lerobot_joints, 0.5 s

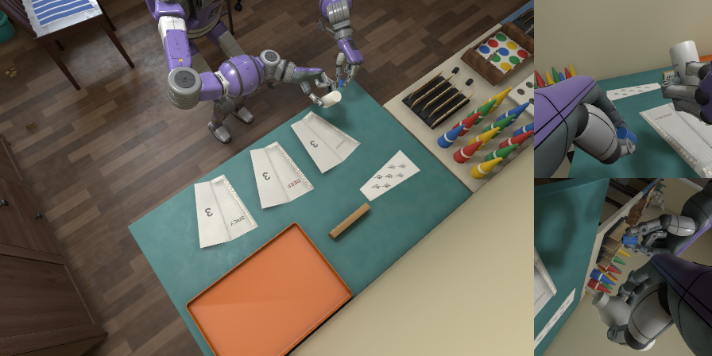R joints 121 40 -102 118 -5 -52 11, 625 -29 145, 96 -18 -19, 18 98 -4, 30, tips 15 23 124, 24 69 125, 7 69 125, -10 43 56. L joints 79 42 -40 113 41 -60 56, 606 90 109, 24 -47 -85, -96 4 -29, 3, tips 15 -34 124, 16 -58 125, 6 -45 62, -10 -43 56. Torso joints 302. Base. Camera 908 -614 1021, -25 26 -93, 72 70 1
{"right_j1.pos": 120.5, "right_j2.pos": 39.5, "right_j3.pos": -102.3, "right_j4.pos": 118.3, "right_j5.pos": -5.4, "right_j6.pos": -52.1, "right_j7.pos": 11.4, "right_grip.pos": 32, "right_thumb_x.pos": 15.3, "right_thumb_y.pos": 23.5, "right_thumb_z.pos": 124.3, "right_index_x.pos": 24.0, "right_index_y.pos": 68.6, "right_index_z.pos": 125.3, "right_middle_x.pos": 6.5, "right_middle_y.pos": 69.1, "right_middle_z.pos": 124.6, "right_ring_x.pos": -9.9, "right_ring_y.pos": 42.8, "right_ring_z.pos": 55.6, "left_j1.pos": 79.1, "left_j2.pos": 42.2, "left_j3.pos": -40.2, "left_j4.pos": 113.4, "left_j5.pos": 40.8, "left_j6.pos": -59.8, "left_j7.pos": 55.5, "left_grip.pos": 3, "left_thumb_x.pos": 15.3, "left_thumb_y.pos": -33.8, "left_thumb_z.pos": 124.1, "left_index_x.pos": 15.7, "left_index_y.pos": -58.5, "left_index_z.pos": 125.5, "left_middle_x.pos": 6.3, "left_middle_y.pos": -44.8, "left_middle_z.pos": 62.3, "left_ring_x.pos": -10.0, "left_ring_y.pos": -43.3, "left_ring_z.pos": 55.6, "t1.pos": 301.7, "forward.pos": 0.0, "left.pos": 0.0, "turn_left.pos": 0.0}

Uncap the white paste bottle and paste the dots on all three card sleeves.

{"right_j1.pos": 90.2, "right_j2.pos": 42.8, "right_j3.pos": -73.8, "right_j4.pos": 109.7, "right_j5.pos": -40.6, "right_j6.pos": -34.7, "right_j7.pos": 65.0, "right_grip.pos": 16, "right_thumb_x.pos": 19.2, "right_thumb_y.pos": 57.5, "right_thumb_z.pos": 111.2, "right_index_x.pos": 21.4, "right_index_y.pos": 50.5, "right_index_z.pos": 119.4, "right_middle_x.pos": 6.1, "right_middle_y.pos": 54.4, "right_middle_z.pos": 118.6, "right_ring_x.pos": -9.9, "right_ring_y.pos": 42.8, "right_ring_z.pos": 55.6, "left_j1.pos": 100.0, "left_j2.pos": 29.6, "left_j3.pos": -49.6, "left_j4.pos": 96.4, "left_j5.pos": 43.6, "left_j6.pos": -76.9, "left_j7.pos": 43.4, "left_grip.pos": 0, "left_thumb_x.pos": 19.6, "left_thumb_y.pos": -69.8, "left_thumb_z.pos": 106.2, "left_index_x.pos": 23.2, "left_index_y.pos": -22.5, "left_index_z.pos": 104.7, "left_middle_x.pos": 6.3, "left_middle_y.pos": -44.8, "left_middle_z.pos": 62.2, "left_ring_x.pos": -10.0, "left_ring_y.pos": -42.7, "left_ring_z.pos": 55.9, "t1.pos": 302.5, "forward.pos": 0.1, "left.pos": -0.2, "turn_left.pos": 0.0}
